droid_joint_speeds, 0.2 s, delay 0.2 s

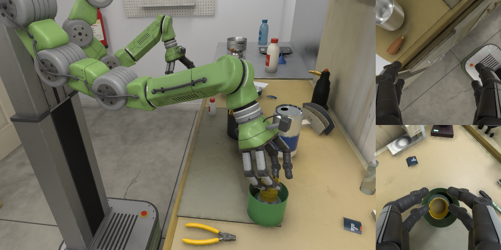R joints 11 23 37 48 138 94 -94, 711 -374 116, 43 -31 -85, -58 -81 0, 32, tips 18 -24 146, 18 24 146, -18 26 147, -18 -25 146. L joints 39 -37 56 102 142 143 139, 368 336 88, 31 -12 -94, -67 -73 -12, 126, tips 18 74 147, 18 -74 147, -18 -74 147, -18 74 147. Torso joints 794. Base. Camera 608 -850 531, -16 85 -50, 99 16 -4

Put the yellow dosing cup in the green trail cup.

[0.03, -0.05, -0.01, 0.03, 0.04, -0.06, 0.00, 0.75, 0.000, 0.000, 0.000, 0.000, 0.000, 0.000, 0.000, -0.006, -0.004, 0.000, 0.007, 0.003, 0.00, -0.01, 0.00, 0.01, 0.00, 0.00, 0.00, 0.00, 0.000, 0.000, 0.000, 0.000, 0.000, 0.000, 0.000, 0.000, 0.000, 0.000, 0.000, 0.000, 0.000, 0.000, 0.000, 0.00]
